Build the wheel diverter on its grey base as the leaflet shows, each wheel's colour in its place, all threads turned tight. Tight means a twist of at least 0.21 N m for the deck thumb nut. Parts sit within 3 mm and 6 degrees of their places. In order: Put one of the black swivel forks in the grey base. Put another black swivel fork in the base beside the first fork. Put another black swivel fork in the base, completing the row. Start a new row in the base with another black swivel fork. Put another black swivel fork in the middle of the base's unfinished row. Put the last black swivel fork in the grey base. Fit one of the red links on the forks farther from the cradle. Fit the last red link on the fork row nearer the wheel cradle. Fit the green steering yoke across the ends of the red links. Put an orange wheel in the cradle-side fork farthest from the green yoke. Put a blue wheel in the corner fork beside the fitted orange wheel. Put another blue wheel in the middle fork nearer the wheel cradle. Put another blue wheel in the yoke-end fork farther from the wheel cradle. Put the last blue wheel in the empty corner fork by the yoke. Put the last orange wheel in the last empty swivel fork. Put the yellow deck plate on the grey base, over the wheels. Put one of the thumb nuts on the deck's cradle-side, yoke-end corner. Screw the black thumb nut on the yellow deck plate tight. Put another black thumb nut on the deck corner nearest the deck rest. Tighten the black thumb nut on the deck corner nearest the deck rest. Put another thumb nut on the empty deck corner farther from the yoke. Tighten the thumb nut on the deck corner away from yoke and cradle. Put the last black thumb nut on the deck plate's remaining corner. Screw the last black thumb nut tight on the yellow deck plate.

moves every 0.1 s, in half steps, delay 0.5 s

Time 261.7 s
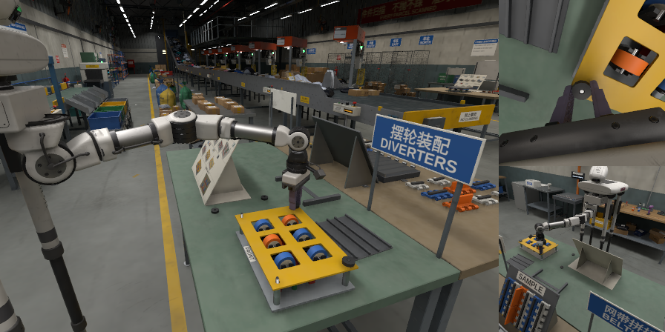C522 R534616449501600499434500425027e444552463

R500502498500558500500
R500502498500558500500
R500500498500558500500
R500500498500558500500
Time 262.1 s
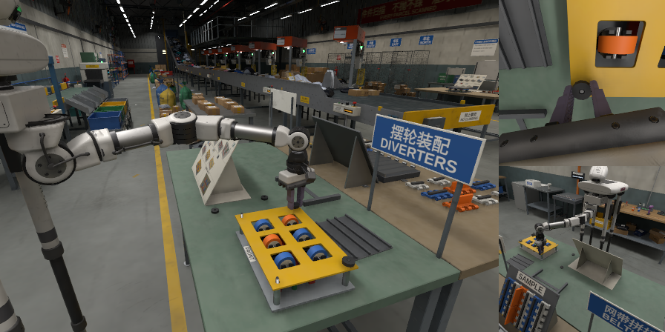C522 R534616449501600499410500457027e444552463

R500500498500558500500
R500500498500558500500
R500500498500558500500
R500500498500558500500
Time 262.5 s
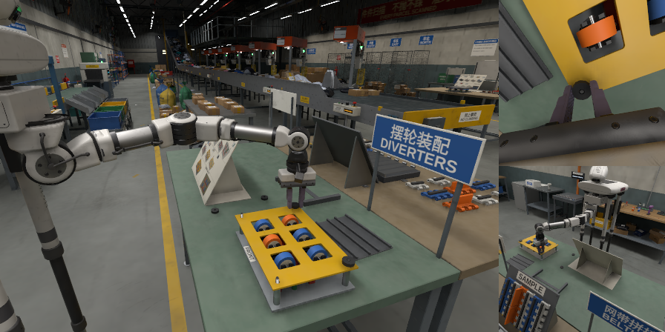C522 R534616449501600499400501496027e444553463

R500500498500558500500
R500500498502558502500
R500500498502558502500
R500500498500558500500
